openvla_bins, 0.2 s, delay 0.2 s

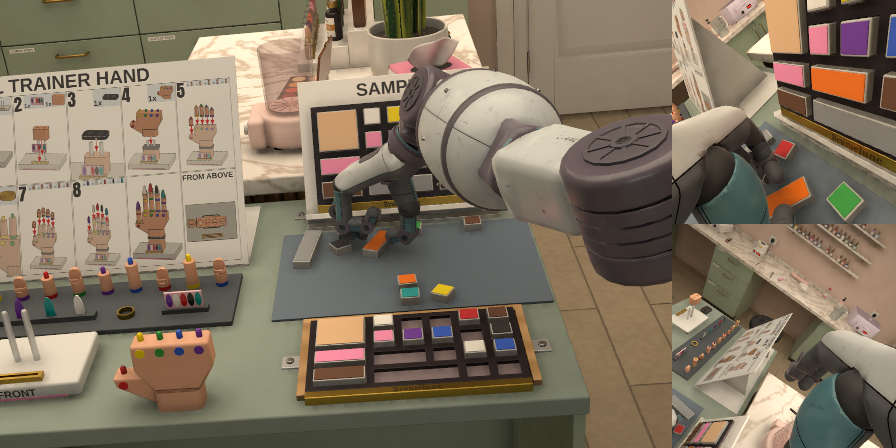R 55 -494 1327, 10 89 45, -99 10 2, 119, tips 21 -14 152, 30 130 154, 6 130 155. L 58 26 1391, 10 89 45, 91 11 -41, 13, tips 24 -34 133, 26 -82 135, 9 -54 93. Camera 628, -10 -89 -45

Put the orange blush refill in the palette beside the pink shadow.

128 128 128 128 128 128 255 128 128 128 128 128 128 128 128 128 128 128 128 128 128 128 26 128 127 128 128 129 128 128 128 128
